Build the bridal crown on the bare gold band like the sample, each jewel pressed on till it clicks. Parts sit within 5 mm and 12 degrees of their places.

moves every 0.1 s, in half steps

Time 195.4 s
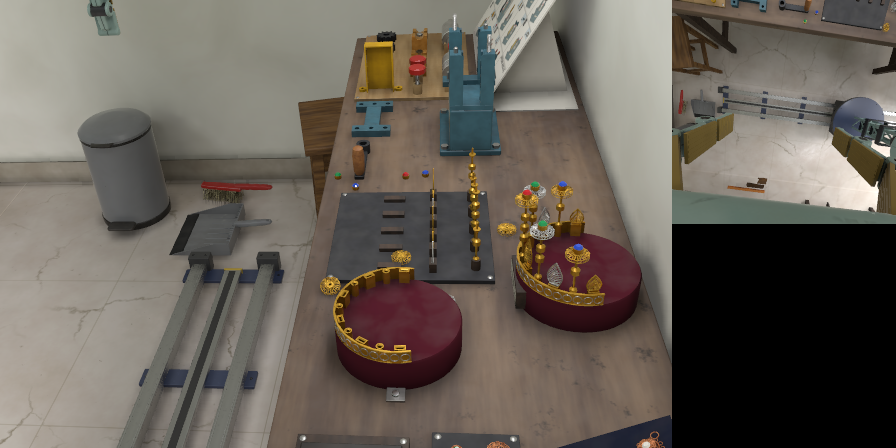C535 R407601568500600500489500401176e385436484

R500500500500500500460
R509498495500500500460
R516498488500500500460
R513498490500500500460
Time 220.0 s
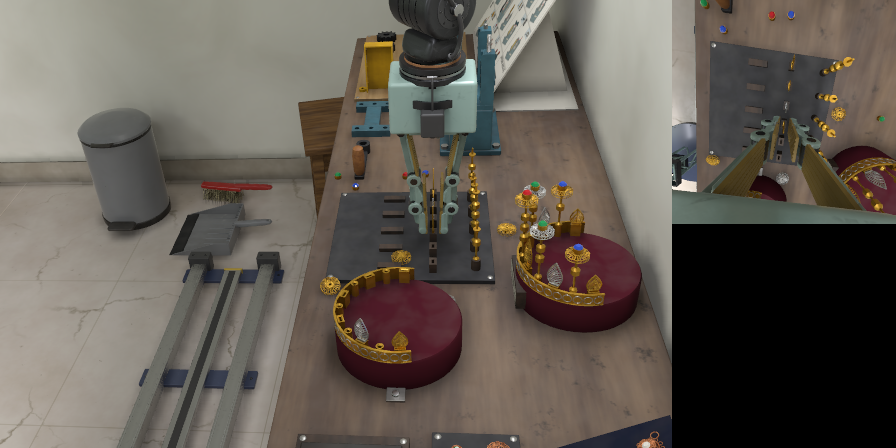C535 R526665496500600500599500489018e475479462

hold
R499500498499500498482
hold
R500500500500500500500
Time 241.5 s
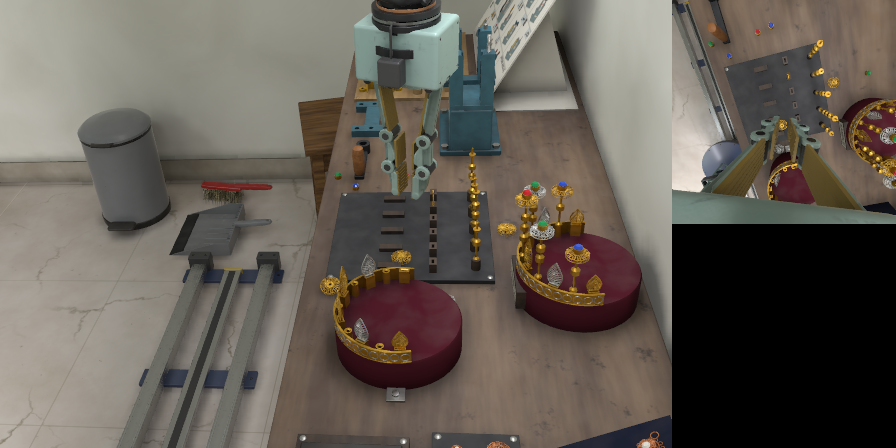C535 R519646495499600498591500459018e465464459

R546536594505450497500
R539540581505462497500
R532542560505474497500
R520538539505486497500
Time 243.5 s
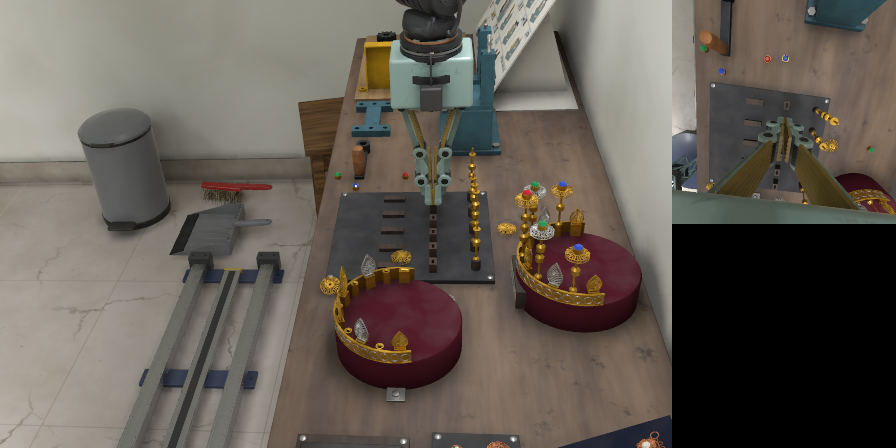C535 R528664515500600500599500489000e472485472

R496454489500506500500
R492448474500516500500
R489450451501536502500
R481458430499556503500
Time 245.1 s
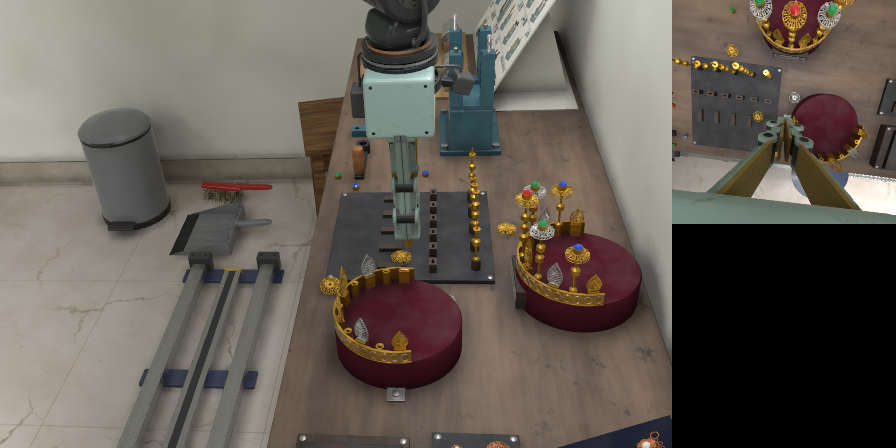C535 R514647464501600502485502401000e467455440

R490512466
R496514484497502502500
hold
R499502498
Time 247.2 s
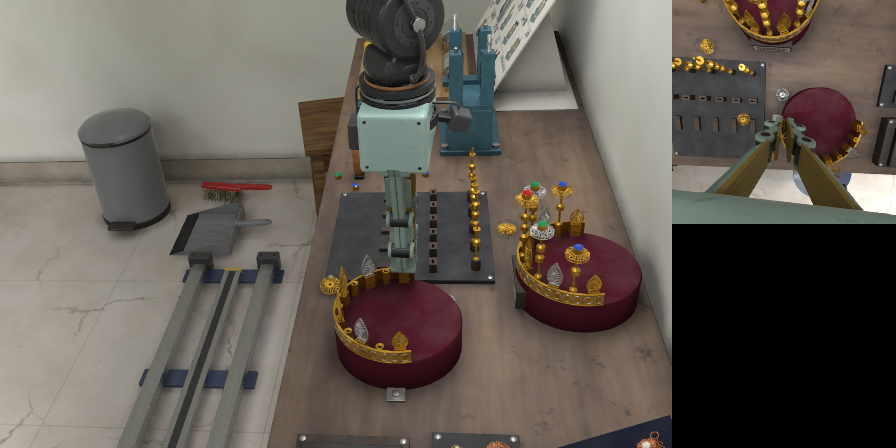C535 R513655459500600500481500402015e473461441

hold
hold
R500492500
R500478500
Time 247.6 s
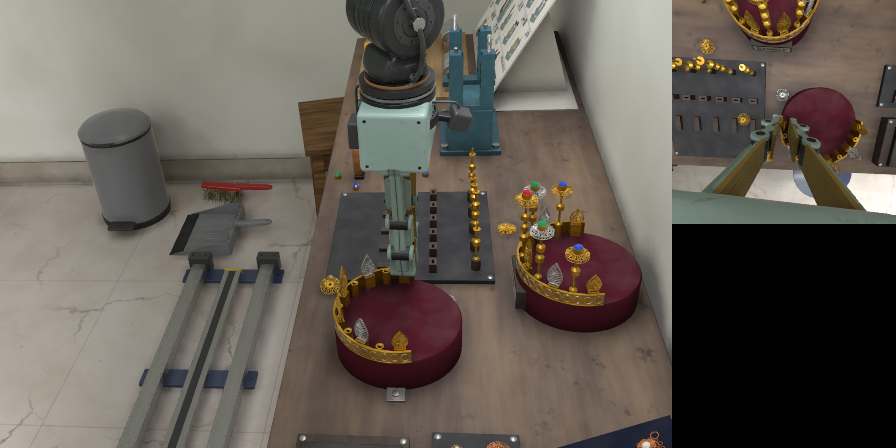C535 R513654459500600500481500402018e472461440

R505460502500508500507
R514450508500520500500
R525454516501538502500
R539466524501560502500
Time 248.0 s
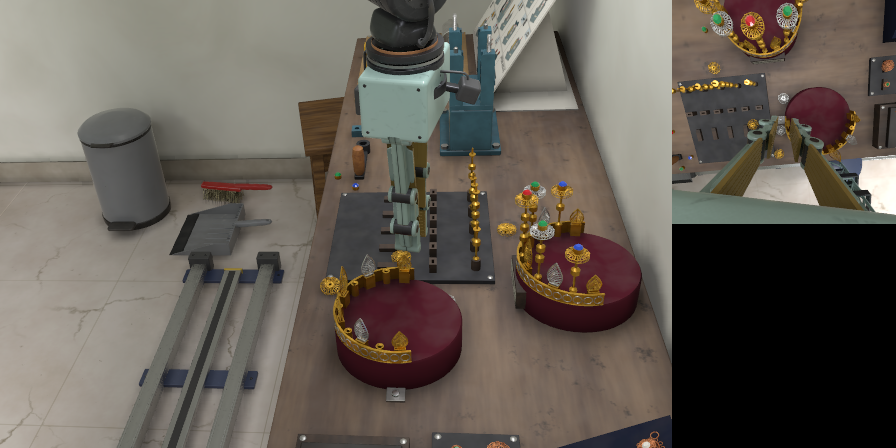C535 R517644462500600500461500408025e468455438

R544482526500574500500
R544492526500576500500
R542496525500576500500
R542500525500576500500
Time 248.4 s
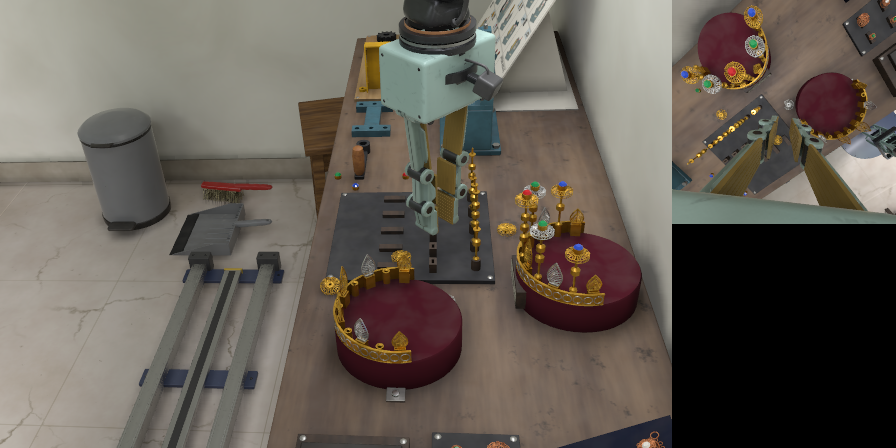C535 R526642467499600500417499444025e470457440

R541502528501576497500
R543506527501574497500
R545510527501570497500
R548516528501564497500
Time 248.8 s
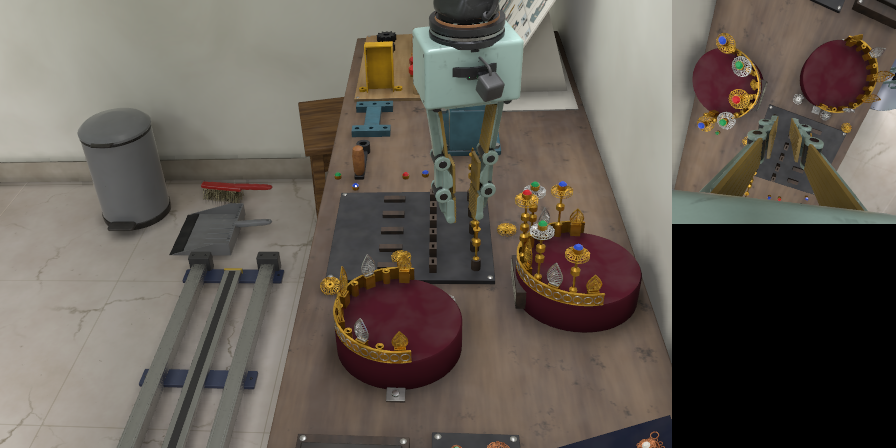C535 R535644473499600499400499495025e473463443

R538518522502548499500
R524520514502522499500
R510514506501506497500
hold
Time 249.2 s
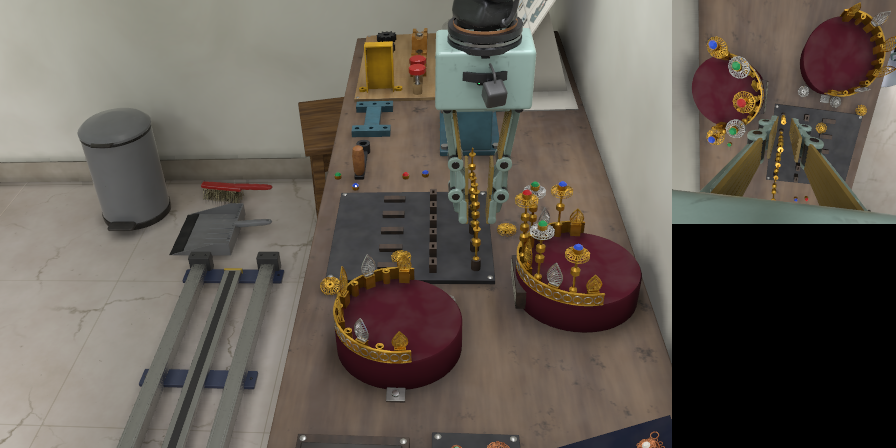C535 R540647476499600499401499512025e477468445

R500500500
hold
hold
R500516500
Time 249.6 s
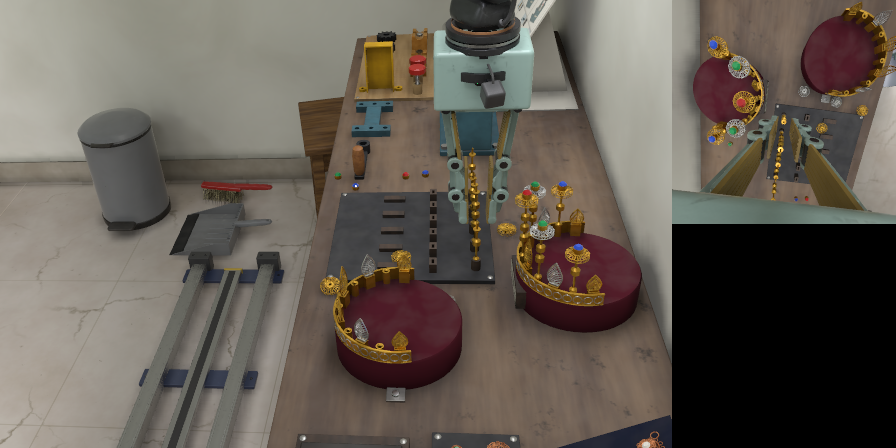C535 R540647476500600500401500511025e477468445

R500534500
R503550501
R500552500
R500542500
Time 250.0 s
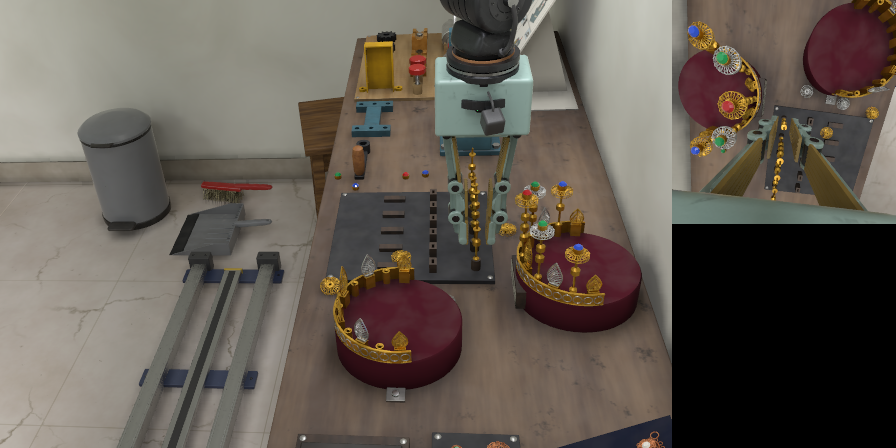C535 R540658476500600500401500511025e481474447

R500528500502500499475
R500512500
hold
hold
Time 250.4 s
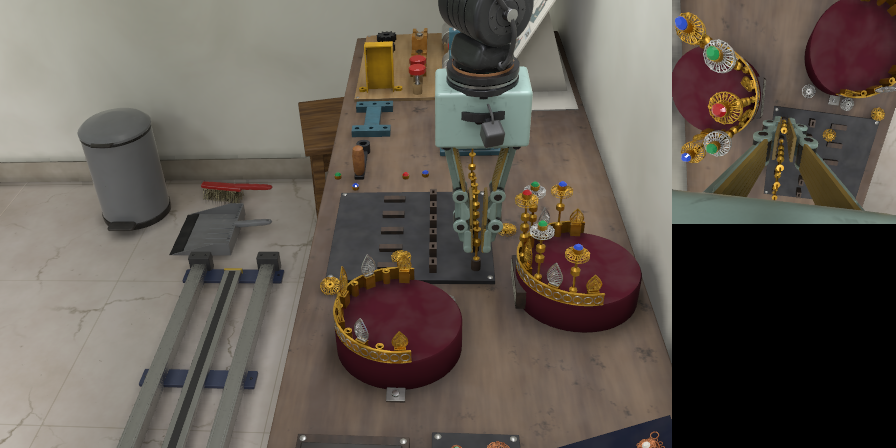C535 R540660476500600500401500511011e482477447

hold
hold
R500496500
R500484500
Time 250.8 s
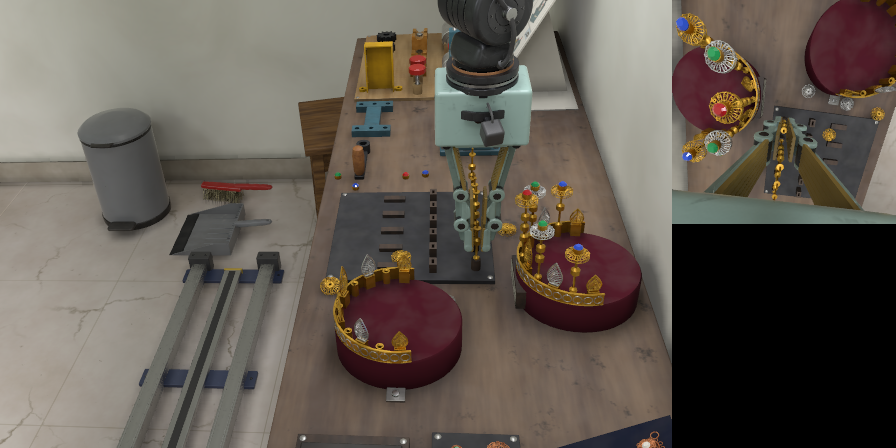C535 R540660476500600500401500511010e482477447

R497468499500498500500
R491446496500488500500
R481432490500474500500
R468428484498454501500
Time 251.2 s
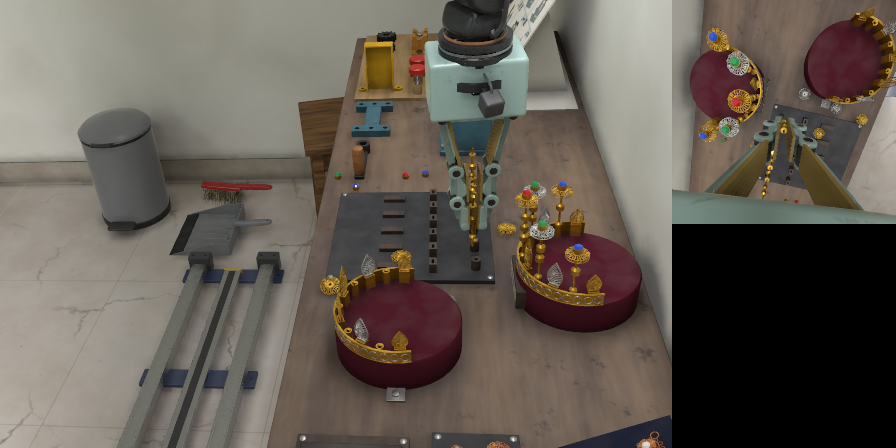C535 R537647475501600501400501497010e477468444

R460436481498438501500
R456446479499430503500
R456454479497428504500
R458462478497428504500
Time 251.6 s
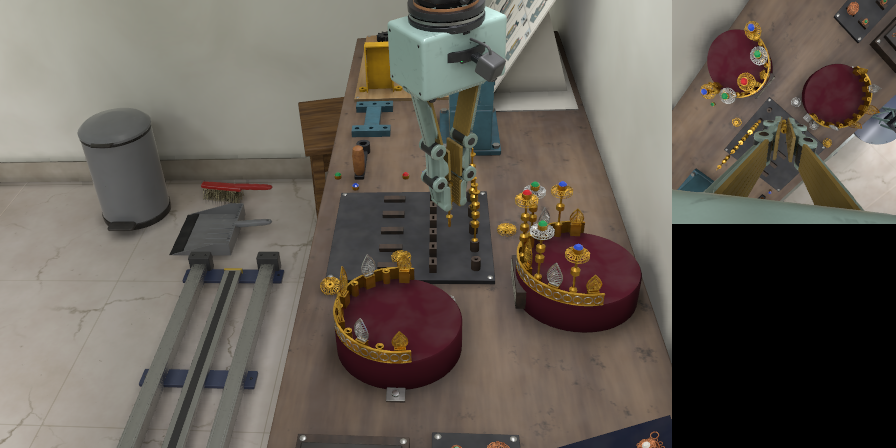C535 R528636470502600501415502448010e468455440

R456466479497428504500
R453470478498428501500
R451474477498428501500
R449484474499428503500
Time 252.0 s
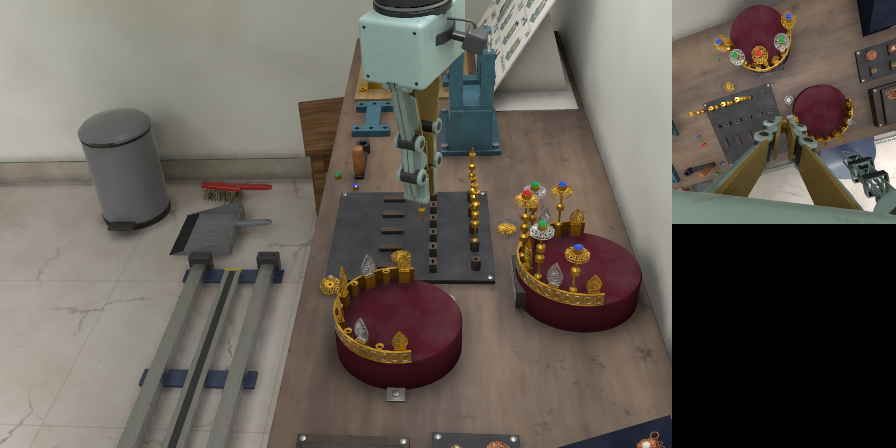C535 R518630465502600501454502411010e460447437

R445498471497430504500
R449524474497430504500
R456546479497434502500
R473560488498448501500
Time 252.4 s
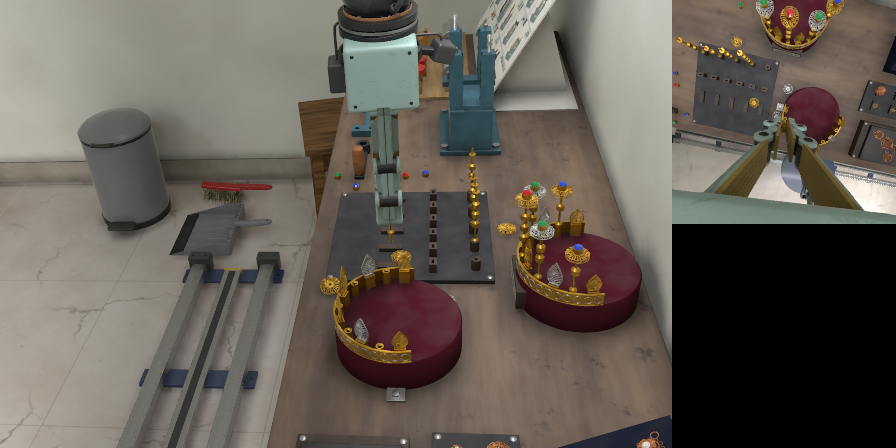C535 R508636460501600500503500400010e459445436

R485556494500466500500
R494540497500484500500
R499524498
R500508500500500500500
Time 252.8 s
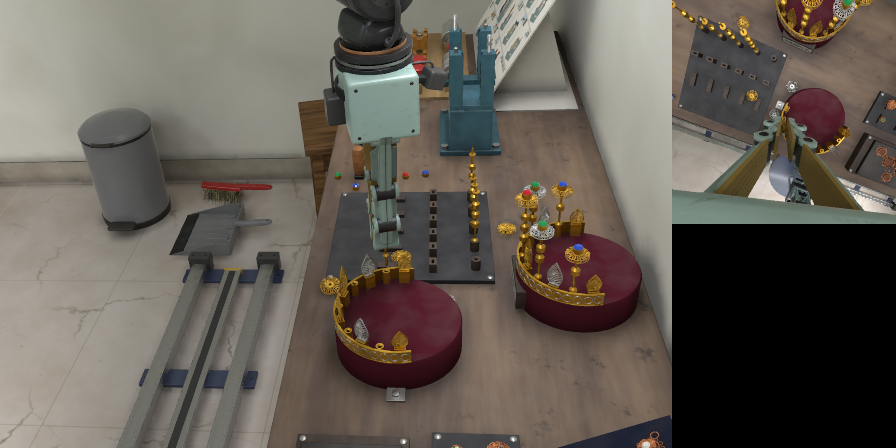C535 R506644460500600500514500401010e464451438

R500504500
hold
hold
R500506500
R500512500
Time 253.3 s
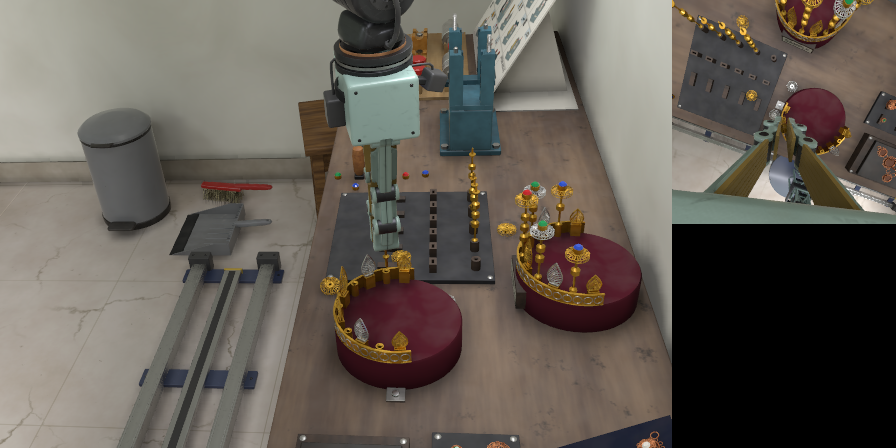C535 R506645460500600500514500401010e464452439

R500516500
R500516500
R503516501500500500500
R503516501
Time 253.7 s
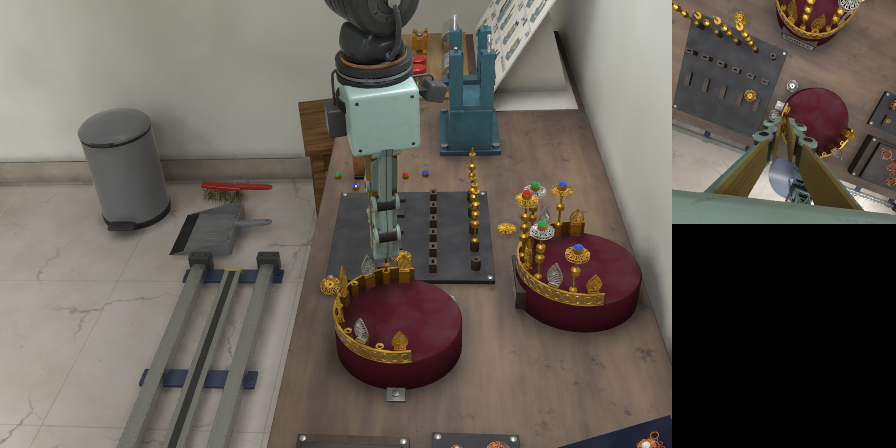C535 R506648460500600500514500401010e467454440

R500514500
R498512501
hold
R500502500
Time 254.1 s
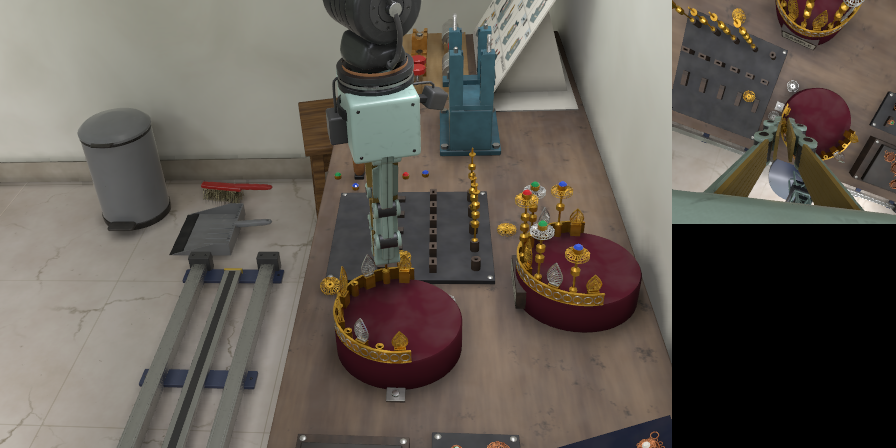C535 R506650460500600500514500401010e468456441

hold
hold
R500502500500500500515
hold
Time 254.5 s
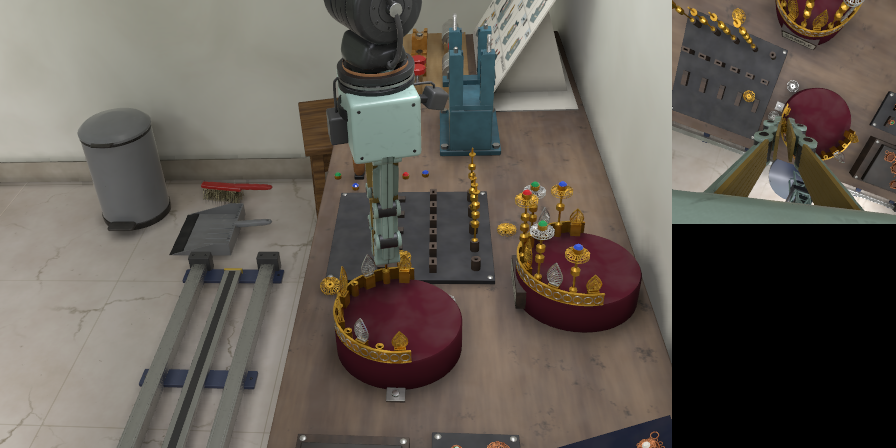C535 R507650460500600500514500401010e468456440

hold
hold
hold
hold
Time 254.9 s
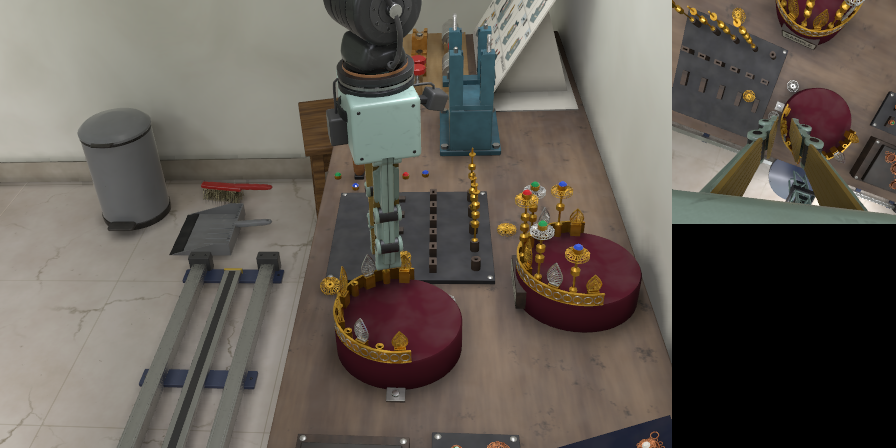C535 R506651460500600500514500401025e468456441

R500492500
R500480500
R499466498
R499458498
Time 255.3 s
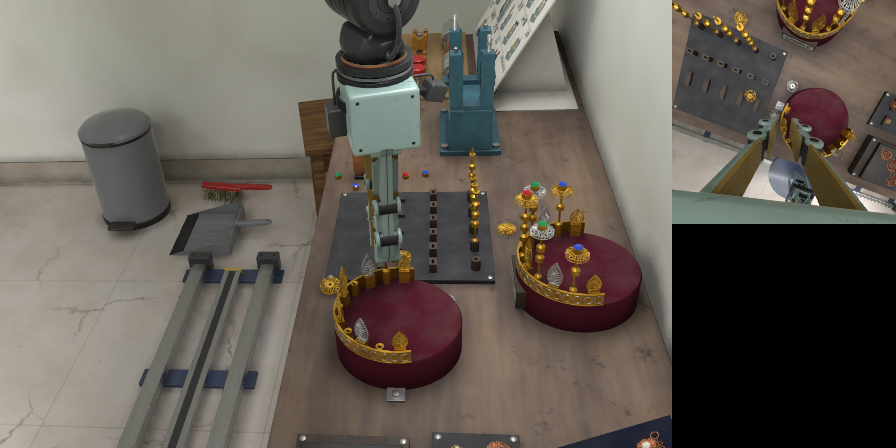C535 R506647460500600500514500401025e466453439

R504452503
R508448509500496500500
R524452526500482500500
R544462549498460501500
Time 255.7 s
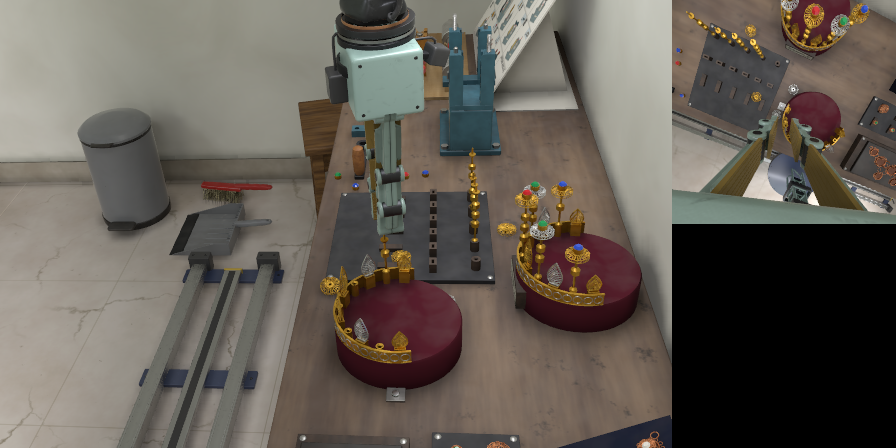C535 R509636462501600501519500402026e460446437

R561476564498444501500
R564486569498434501500
R560494565500428500500
R556502563502428499500
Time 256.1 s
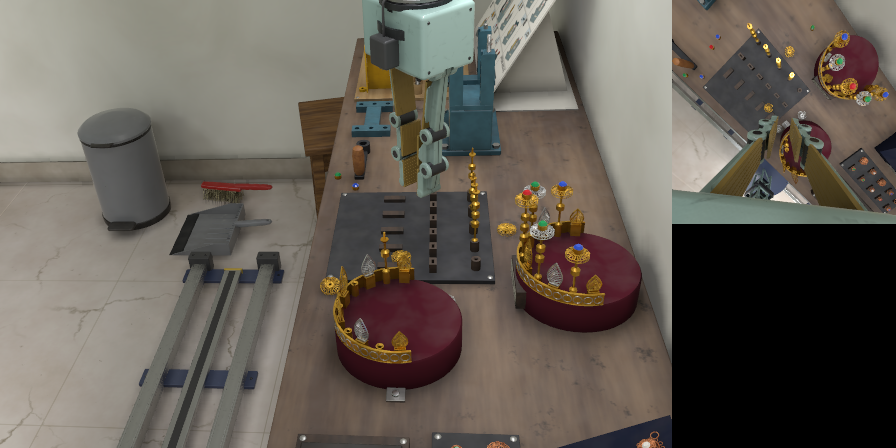C535 R521632476499600499562500421026e462451443

R555508561503430498500
R558512562503430498500
R559518563503432498500
R559526563503438496500
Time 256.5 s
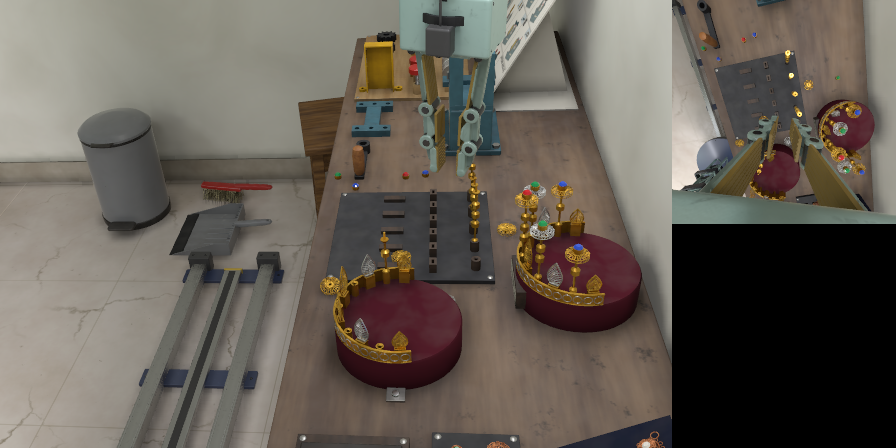C535 R533634489499600499593501462026e467461450

R552532556503450496500
R538538543503466496500
R525534527503482496500
R511526512
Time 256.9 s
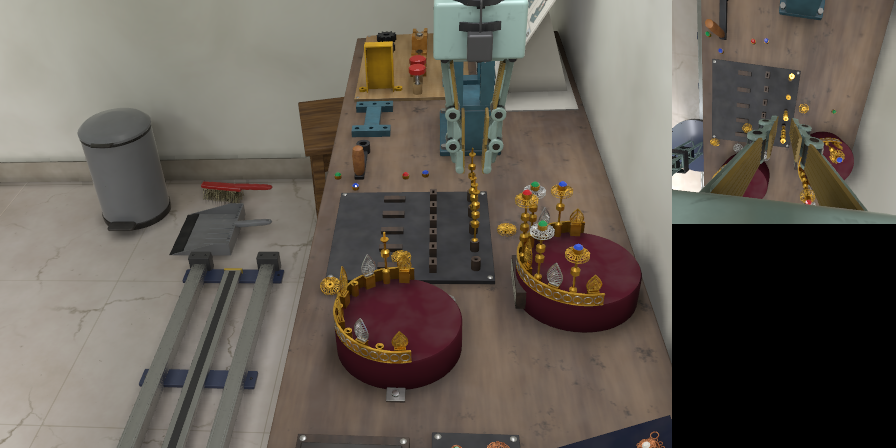C535 R542641498499600499599501489026e473471456

R502516503
R500508500
hold
hold
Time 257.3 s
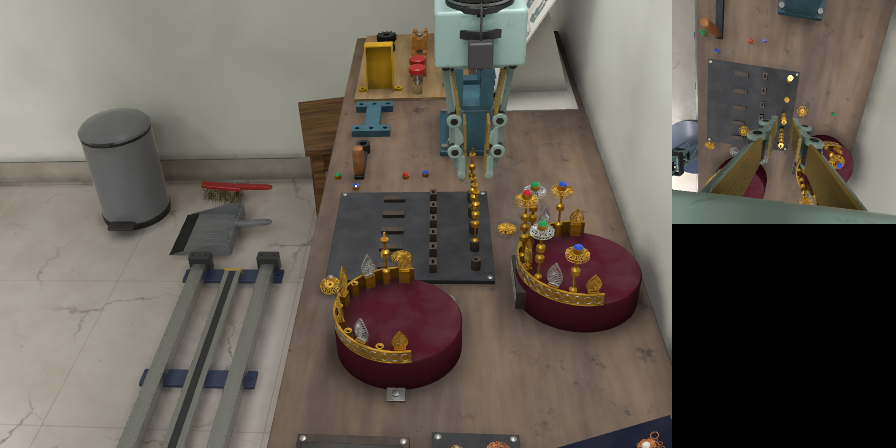C535 R542643499500600500599500489026e474472457

R500516500
R500534500
R500550500
R500552500
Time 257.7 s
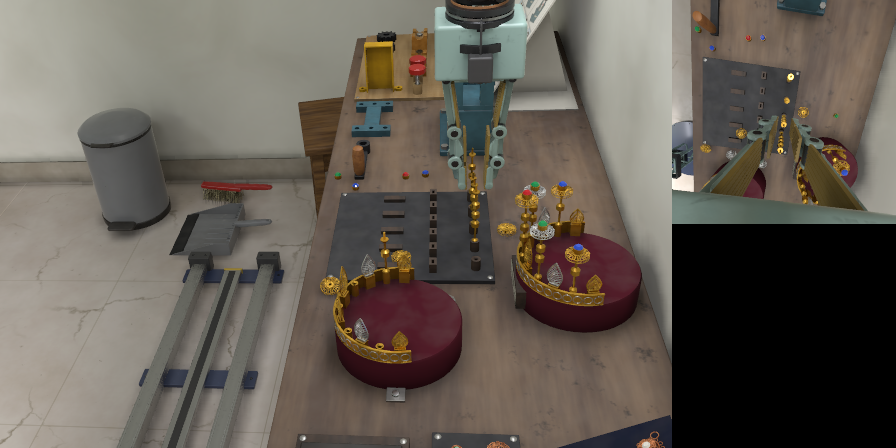C535 R542649499500600500599500489026e476476458

R500544500
R500528500
R500510500
hold
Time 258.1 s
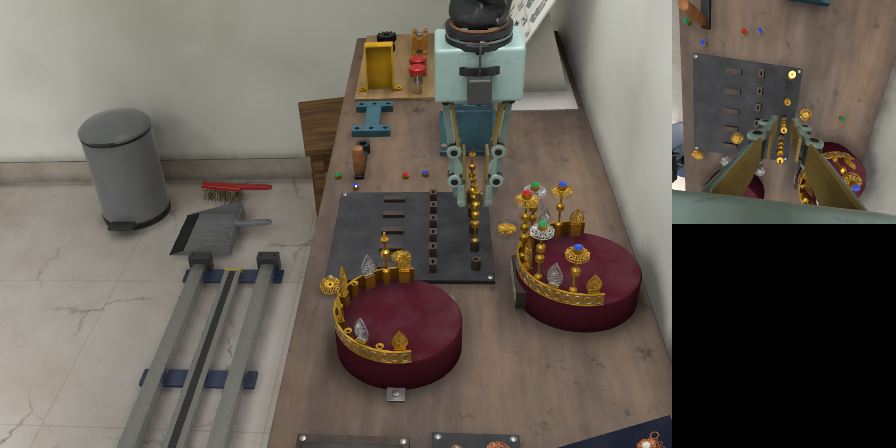C535 R543656499500600500599500489026e478481459

R500500500
R500500500500500500475
R500500500
hold
hold
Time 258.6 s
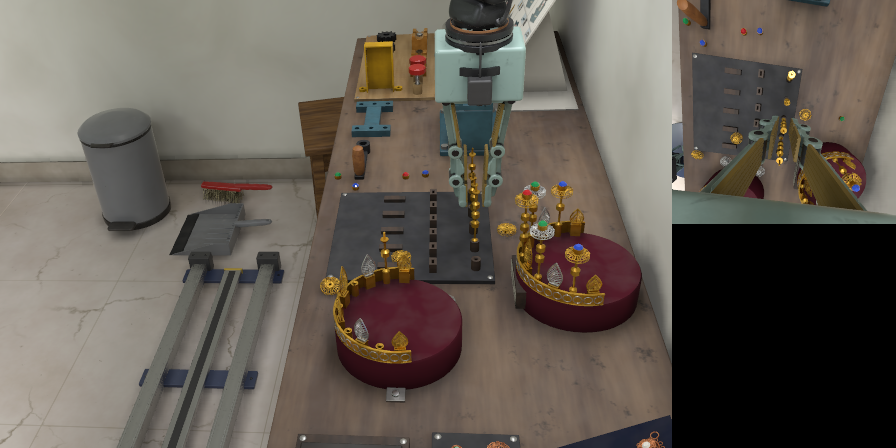C535 R543656499500600500599500489017e478480459

hold
hold
R500498500
R500484500
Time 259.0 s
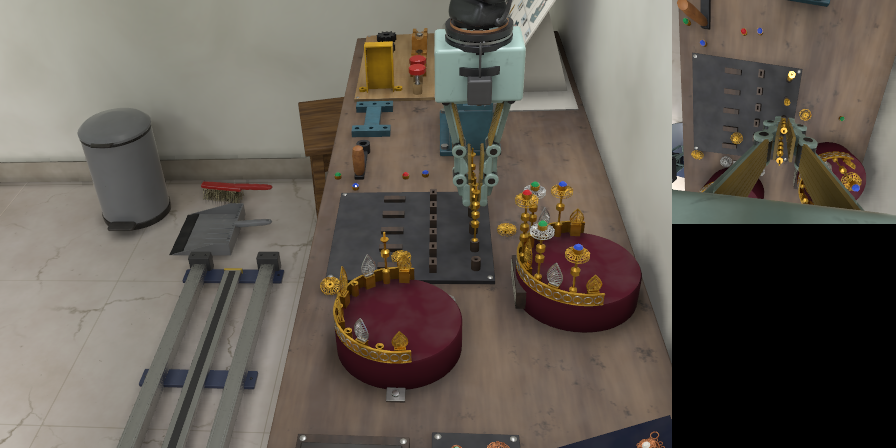C535 R543656499500600500599500489010e478480459

R499466498
R494442494500502500500
R486424487500506500500
R472410475501510502500
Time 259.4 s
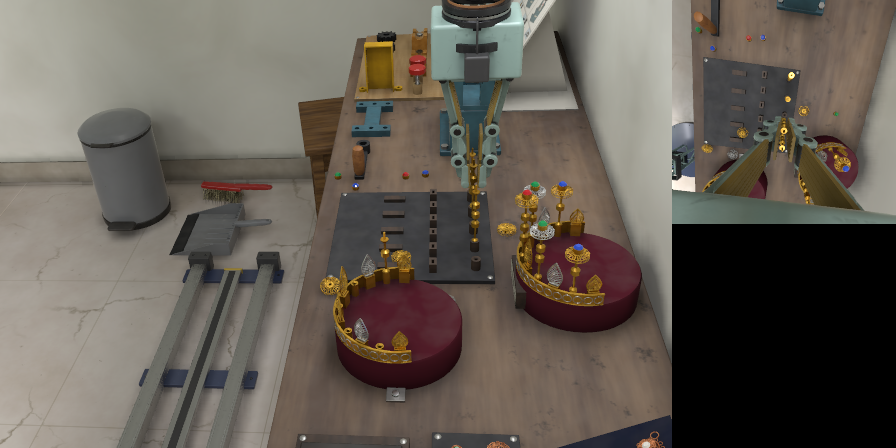C535 R541644497501600501599499487010e473472456

R458410462499516503500
R449414451499520503500
R441422444497524504500
R435430438497526504500
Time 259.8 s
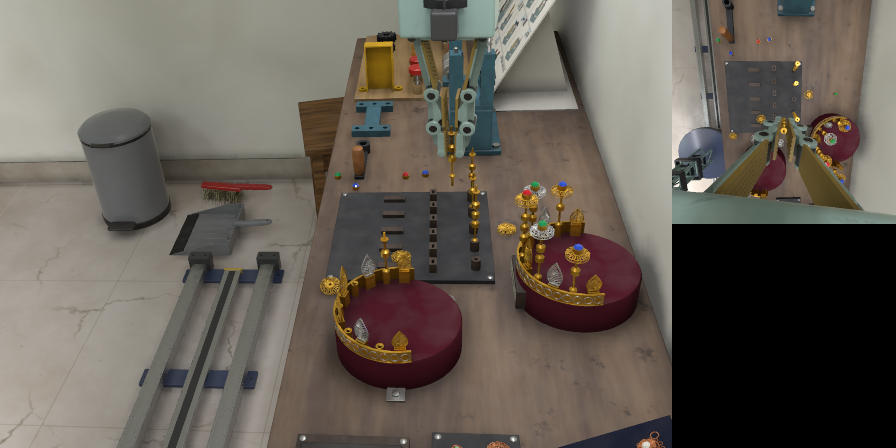C535 R531626488502600502596498473010e461453447

R433440434498528505500
R428448430497530506500
R425460428497530506500
R421478425496528505500
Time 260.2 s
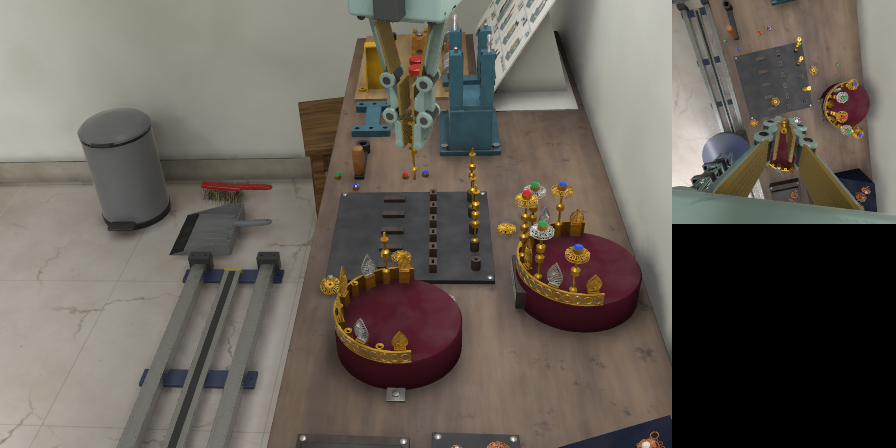C535 R516615473502600502588499453010e449438436

R420498423497528504500
R426528429497526504500
R436556440497524504500
R454582455496522505500
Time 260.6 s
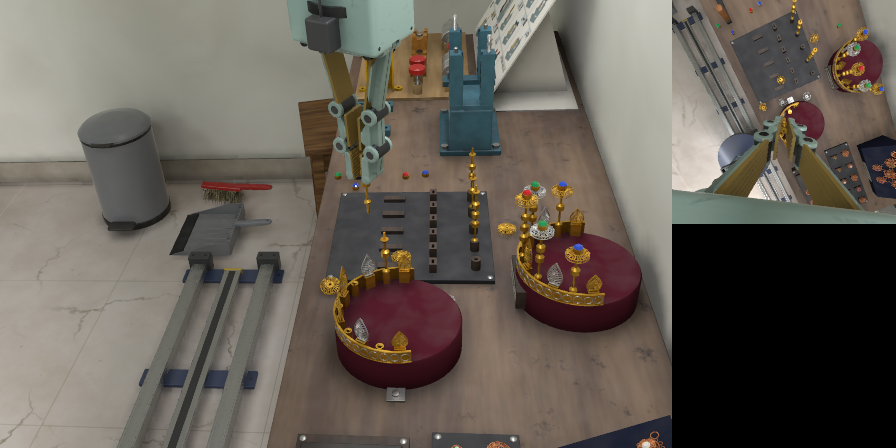C535 R500619458502600502578500437010e445433430

R470590471497518504500
R485582486
R492564493498504501500
R496542497
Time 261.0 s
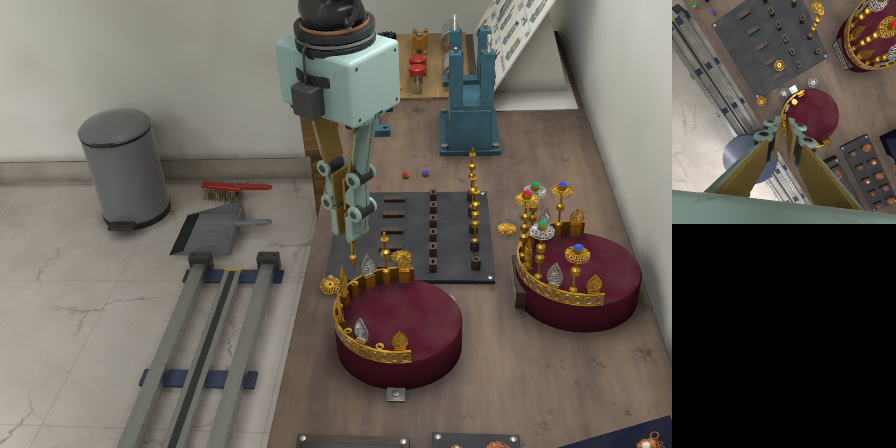C535 R495637454500600500572501431010e456443434

R499526498
R499510498
hold
hold
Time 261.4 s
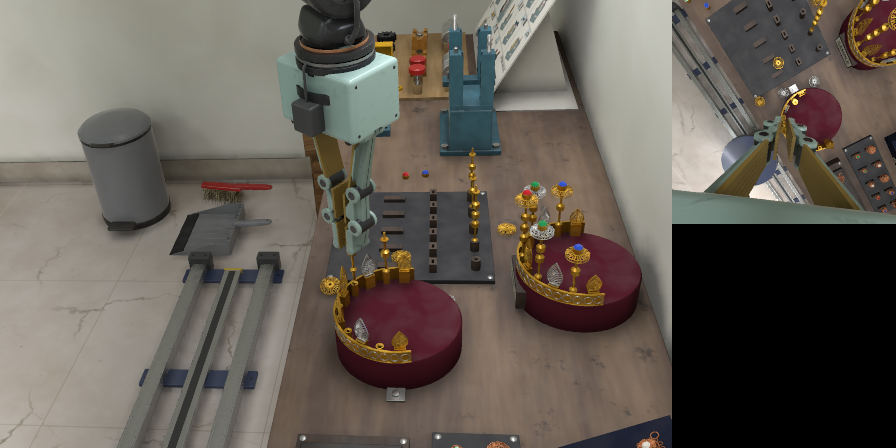C535 R495640454500600500572500430010e458445436

hold
R500506500
R500514500
R500518500
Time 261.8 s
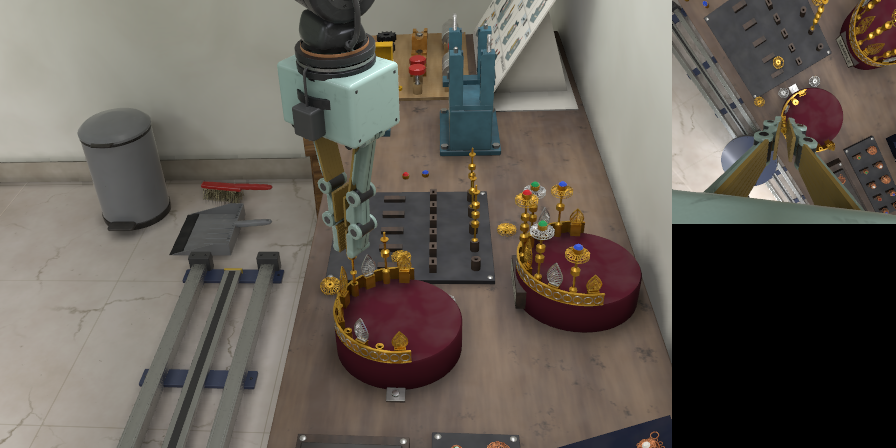C535 R495642454500600500572500430010e459446436

R500516500
R500514500
R500516500
R500514500
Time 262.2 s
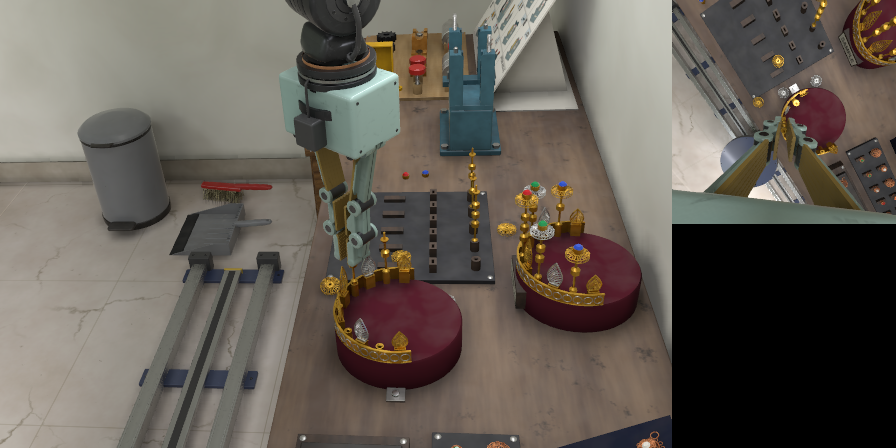C535 R495645454500600500572500430010e462448437

R500510500
R500506500
hold
hold
R500504500500500500515
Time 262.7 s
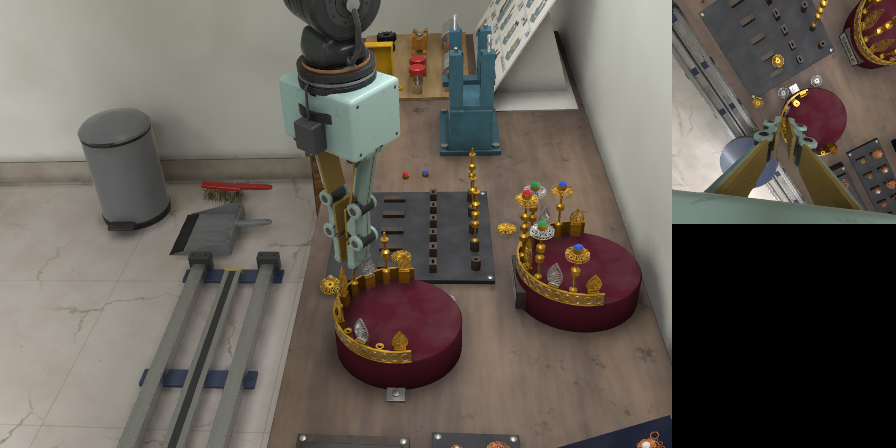C535 R495646454500600500572500430010e462449438

hold
hold
hold
R500490500
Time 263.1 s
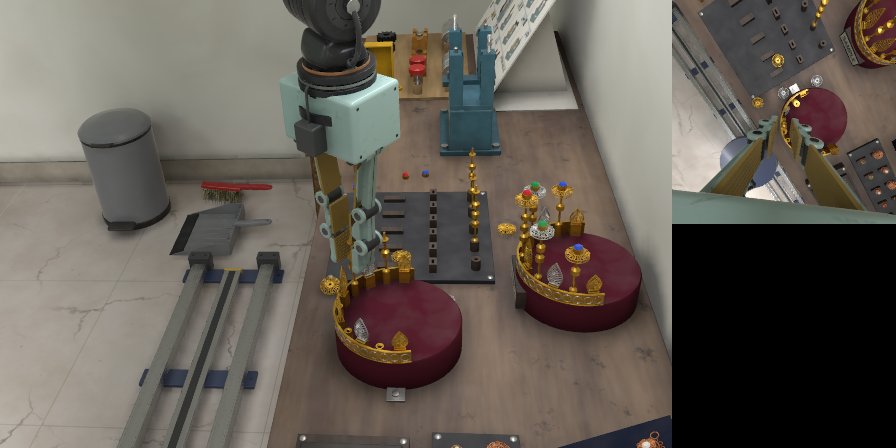C535 R495647454500600500572500430026e463450438

R500478500
R500464500
R500454500
R505450504
